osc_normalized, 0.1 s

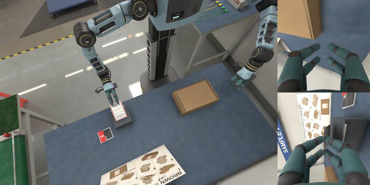R 319 -512 933, 98 2 -21, -21 -1 -98, 0, tips 19 -6 131, 19 6 130, -19 6 130, -19 -6 130. L 509 196 956, 26 -39 -88, 6 92 -39, 16, tips 19 16 131, 19 -16 131, -19 -16 131, -19 16 131. Base. Camera 684 -427 1811, -39 8 -92, 36 93 -7

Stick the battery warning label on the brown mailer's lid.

[0.000, 0.000, 0.000, 0.000, 0.000, 0.000, 1.00, 0.000, 0.000, 0.000, 0.000, 0.000, 0.000, 0.000, 0.000, 0.000, 0.000, 0.000, 0.000, 0.000, 0.000, 0.000, 0.000, 0.000, 0.000, 0.72, 0.000, 0.000, 0.000, 0.000, 0.000, 0.000, 0.000, 0.000, 0.000, 0.000, 0.000, 0.000, 0.000, 0.000, 0.000]
